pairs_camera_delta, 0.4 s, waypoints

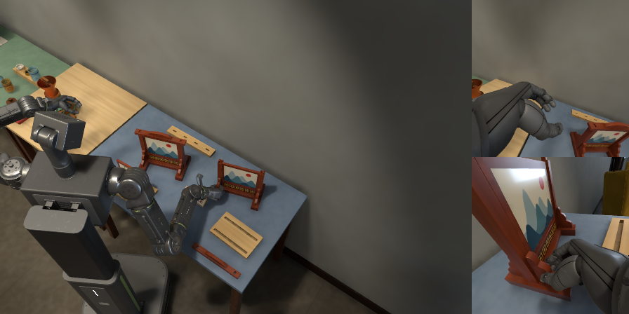R -88 148 1947, 11 -22 97, 93 35 -3, 6, tips 14 30 104, 20 47 105, 6 49 105, -9 36 47, -18 35 43. L -699 -214 1737, 74 41 53, 2 78 -62, 29, tips 13 -19 104, 20 -60 105, 5 -60 105, -8 -34 55, -18 -33 50. Base. Camera 2523, 4 -59 -81

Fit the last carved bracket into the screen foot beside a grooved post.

R: position x=-2 y=+6 z=+7 rotation rx=-1.0 ry=-0.6 rz=+0.4 grip=-6 thumb thumb_x=+6 thumb_y=+40 thumb_z=-27 index index_x=-4 index_y=-21 index_z=-11 middle middle_x=-3 middle_y=-20 middle_z=-12 ring ring_x=+0 ring_y=+0 ring_z=+0 little little_x=+0 little_y=+0 little_z=+0 | L: position x=+1 y=+0 z=+0 rotation rx=+0.0 ry=-0.1 rz=+0.1 grip=+1 thumb thumb_x=+0 thumb_y=+0 thumb_z=+0 ring ring_x=+0 ring_y=+0 ring_z=-1 little little_x=+0 little_y=+0 little_z=+0 | base forward=+0 left=+0 turn_left=+0.0
